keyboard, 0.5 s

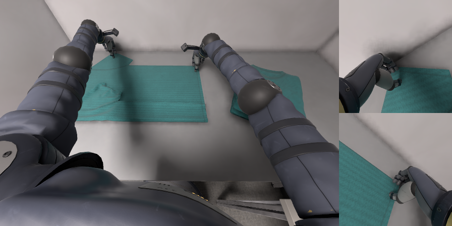R 148 474 619, 0 100 1, -3 -1 100, 30, tips 15 25 124, 21 70 125, 4 70 125, -12 70 122, -28 72 109. L -350 473 745, 0 100 3, 6 3 -100, 27, tips 15 -26 124, 21 -68 126, 4 -68 125, -12 -68 122, -28 -70 109. Base. Head 17 57. Camera 490, 0 84 54, 100 0 0

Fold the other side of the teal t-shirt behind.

R> z2 thumb 0 1 0 index 0 -2 0 middle 0 -1 0 ring 0 -1 0 little 0 -1 0 L> f3 s2 ring 0 1 0
